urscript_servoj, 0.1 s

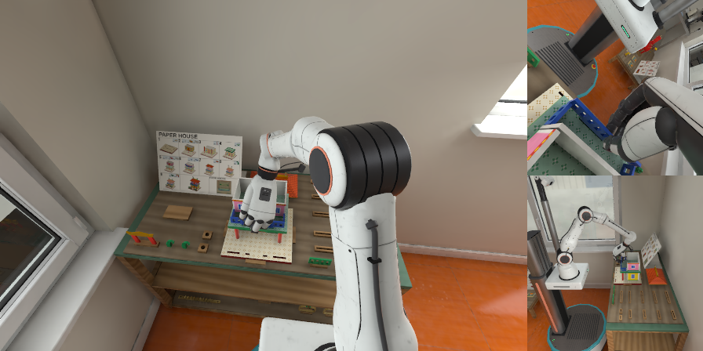R joints -20 29 99 -6 92 154, 484 239 929, 14 29 -95, -99 -5 -16, 0, tips 22 51 178, 30 73 176, 7 72 174, -14 57 93, -30 56 84. Torso joints 545. Base. Camera 23 166 1615, 71 8 -70, 11 -99 0
servoj([-0.3533, 0.5023, 1.7324, -0.1061, 1.6094, 2.6827])
rq_move(255)
set_thumb([0.022, 0.051, 0.178])
set_index([0.030, 0.073, 0.176])
set_middle([0.007, 0.072, 0.174])
set_ring([-0.014, 0.057, 0.093])
set_little([-0.030, 0.056, 0.084])
set_torso([0.545])
set_base([0.000, 0.000, 0.0000])

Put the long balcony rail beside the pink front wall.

servoj([-0.3532, 0.5082, 1.7344, -0.1017, 1.5997, 2.6836])
set_thumb([0.024, 0.067, 0.173])
set_index([0.029, 0.065, 0.172])
set_middle([0.007, 0.067, 0.172])
set_base([0.000, 0.000, -0.0003])
